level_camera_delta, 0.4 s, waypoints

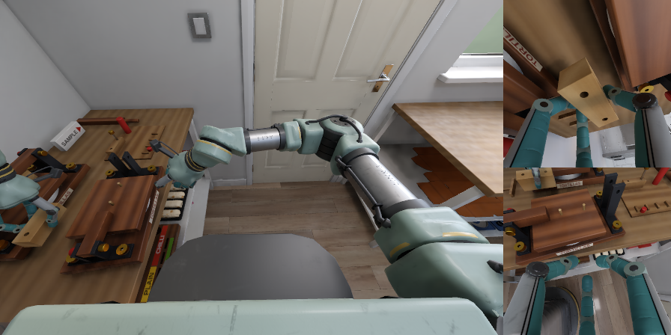R -245 415 295, -71 69 11, 48 37 80, 32, tips 0 -24 147, 21 12 146, -20 12 147. L -590 456 175, -4 94 -33, 99 9 12, 27, tips 0 34 147, 8 -13 141, -6 -13 141. Base. Camera 551, 0 77 64, 100 0 0

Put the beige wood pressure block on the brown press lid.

R500500500500500500499t500499500i500500500m500500500 L500500500500500500485t500459478i502527492m497526493 B565508514
